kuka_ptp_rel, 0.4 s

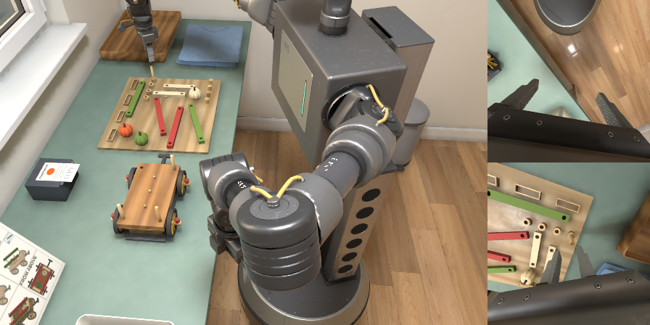R joints 101 61 -132 50 -67 25 -110, 474 -704 898, 0 1 -100, 21 -98 -1, 30. L joints 113 45 -126 140 -65 -4 -157, 364 298 940, 0 0 -100, -41 91 0, 110. Torso joints 743. Base. Camera 451 776 1761, -17 -67 -72, -97 24 0

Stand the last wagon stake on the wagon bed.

R: PTP_REL {A1 -4.51, A2 -1.16, A3 3.61, A4 -5.41, A5 -0.79, A6 0.98, A7 -3.92}
L: PTP_REL {A1 0.30, A2 0.02, A3 0.08, A4 0.11, A5 -0.08, A6 0.31, A7 0.11}
SET_torso({t1 -1.8})
